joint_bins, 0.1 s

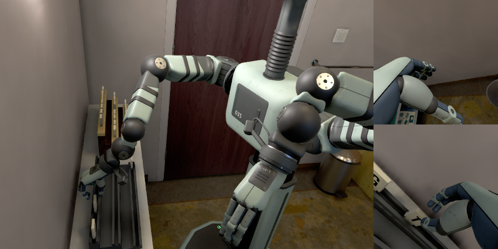R joints 104 5 47 74 54 13 2, 621 -109 130, 0 -1 -100, 94 -35 0, 20, tips 12 23 105, 20 55 106, 5 56 105, -8 34 55. L joints 164 54 46 111 80 -9 -27, 461 343 433, 0 0 -100, -96 -29 0, 81, tips 13 10 103, 18 -89 104, 3 -89 105, -11 -90 102. Torso joints 802. Base. Camera 767 573 862, -48 -68 -55, -85 52 10

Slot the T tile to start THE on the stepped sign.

125 127 127 126 126 129 128 62 128 128 128 128 128 128 128 128 128 128 128 128 128 128 128 128 128 128 128 255 128 128 128 128 128 128 128 128 128 128 128 128 128 128 128 128
